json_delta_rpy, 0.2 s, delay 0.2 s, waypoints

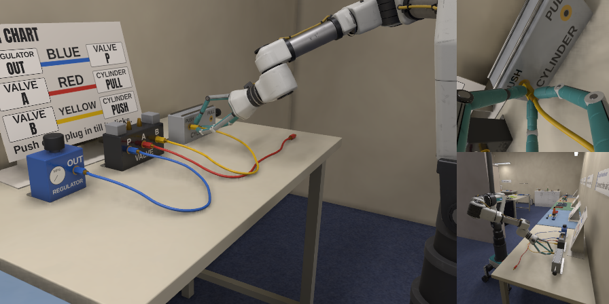R 767 -158 54, 83 17 -53, -52 -10 -85, 10, tips 0 -16 199, 9 4 197, -8 4 197. Base. Camera -114 733 392, 62 -72 -31, -75 -66 1

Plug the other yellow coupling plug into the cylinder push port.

{"arm": {"position": {"x": 12.2, "y": 1.7, "z": 3.9}, "rotation": {"roll": 0.0, "pitch": -0.3, "yaw": -0.1}, "grip": 0.04, "thumb": {"thumb_x": 0.0, "thumb_y": 1.4, "thumb_z": 0.4}, "index": {"index_x": -15.9, "index_y": -5.1, "index_z": -5.6}, "middle": {"middle_x": 15.7, "middle_y": -5.1, "middle_z": -5.7}}, "base": {"forward": 0.0, "left": 0.4, "turn_left": 0.0}}
